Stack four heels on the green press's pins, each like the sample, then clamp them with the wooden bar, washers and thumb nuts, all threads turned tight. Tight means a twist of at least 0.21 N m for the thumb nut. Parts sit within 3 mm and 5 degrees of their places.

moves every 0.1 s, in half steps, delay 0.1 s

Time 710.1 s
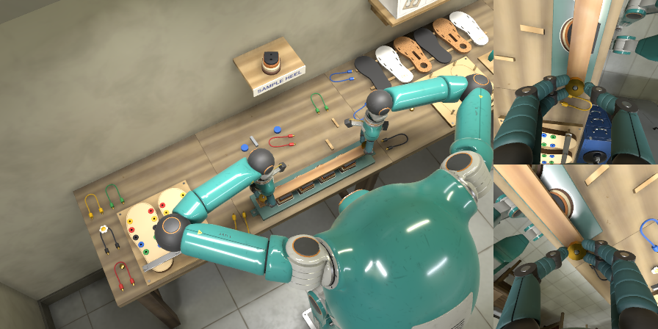C562 R583845449502600500532500595019t500481645i512517646m488519646e654797463 L499847404500600500537500407019t500520645i512483646m488483646e444781353

R498500499502620501500t500499500i500499500m500499500 L498500499500610500500t500490496m500509497
R498498499500584500500t500498500i500501500m500501500 L500498500500610500500t500495499i500504499m500504499e498494499
R500500500500536500500t500496500i500502500m500502500 L500498500500610500500t500501500i500499500m500499500
Rt500496500i500503500m500504500 L500500500500578500500t500502500i500498500m500498500
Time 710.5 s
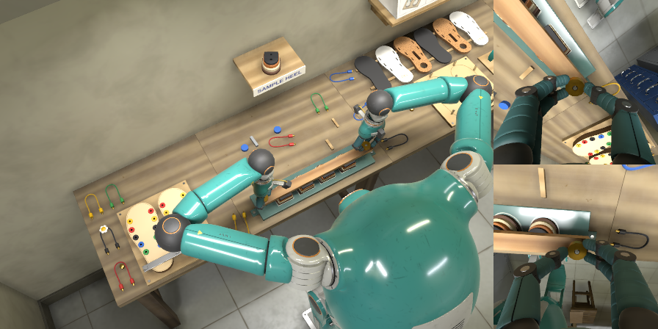C562 R582845449501600500586499551023t500480645i512519647m488520646e654798463 L499847404501600500456500410020t500520645i512483646m488483647e444780353

Rt500495500i500506499m500505500 L501500498500532500500t500503500i500497500m500497500
Ri500506499m500505500 Lt500504500i500496500m500496500
Rm500502500 Lt500504500i500495500m500494500
Ri500502500 Lm500494499
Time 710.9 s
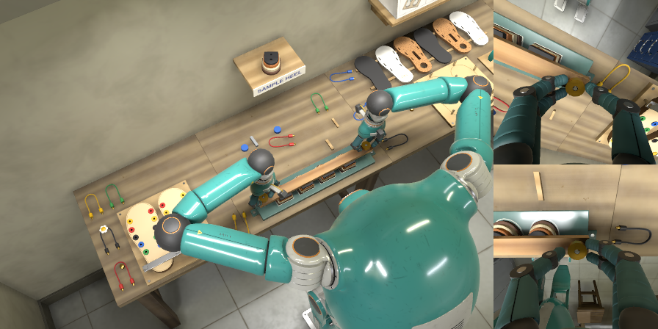C562 R582845449501600501586499550033t500475645i512524646m488525646e654798463 L499847403501600500436500423028t500524645i512479646m488479647e444781353

R500498500500474500500 L500500500500474500500i500497500m500497500
R500498500500426500500 L499500502500426500500
R500500500500392500500 L499500502500394500500e500496500
R500500500500382500500 L500500500500382500500i500499500
